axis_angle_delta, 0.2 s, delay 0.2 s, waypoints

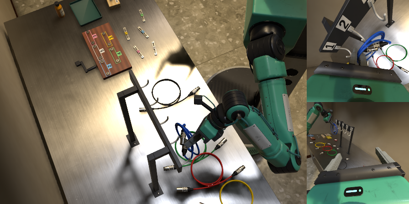R 466 -34 477, 25 96 -12, 89 -18 43, 110. L 303 671 384, 57 40 -72, -21 -77 -60, 6. Camera 297 1075 1505, 12 -43 -90, -98 -18 -4

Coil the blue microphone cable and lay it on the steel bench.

right position: 0.0 0.0 0.0; rotation: 0.48 -0.82 -0.31 0.1
left position: -4.3 -3.2 0.4; rotation: 0.35 -0.66 -0.66 0.3; gripper: 0.0
